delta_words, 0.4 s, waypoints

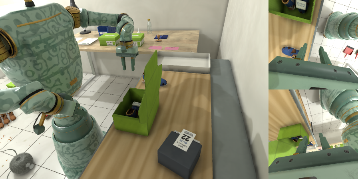R -260 409 468, 20 80 56, -94 0 34, 40. L -73 414 815, -3 100 -7, -94 0 35, 41. Base. Camera 597, -6 57 82, 100 10 0

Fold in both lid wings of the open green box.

R right 20 up 5 near 8 tipaway 0 close 3 L right 18 up 13 near 9 close 4 B500500500
